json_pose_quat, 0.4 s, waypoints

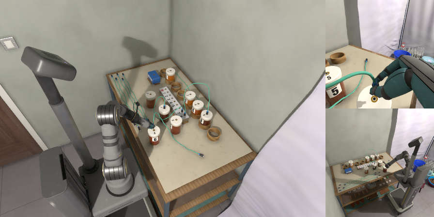R 355 242 185, 67 10 -74, 18 -98 3, 3, tips 10 27 105, 13 48 106, 5 38 53. Base. Camera 59 -500 1187, 30 61 -73, 90 -43 0
{"arm": {"position": [0.355, 0.242, 0.185], "rotation": [0.018, -0.927, -0.091, -0.363], "gripper": 0.003, "thumb": [0.010, 0.027, 0.105], "index": [0.013, 0.048, 0.106], "middle": [0.005, 0.038, 0.053]}, "base": [0.000, 0.000, 0.000]}

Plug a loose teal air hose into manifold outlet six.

{"arm": {"position": [0.356, 0.240, 0.180], "rotation": [0.044, -0.923, -0.081, -0.375], "gripper": 0.000, "thumb": [0.014, 0.043, 0.100], "index": [0.015, 0.033, 0.101], "middle": [0.005, 0.038, 0.052]}}
